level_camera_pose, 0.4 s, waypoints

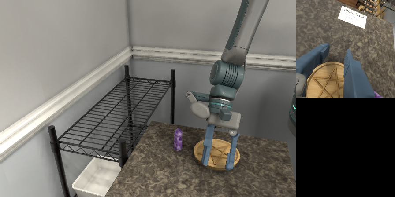R 151 480 559, -25 82 -51, -93 -6 37, 45. Camera 526, -1 45 89, 100 3 0
R538620390475582449407494537045

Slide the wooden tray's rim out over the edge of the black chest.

R538625395474582449407494537045
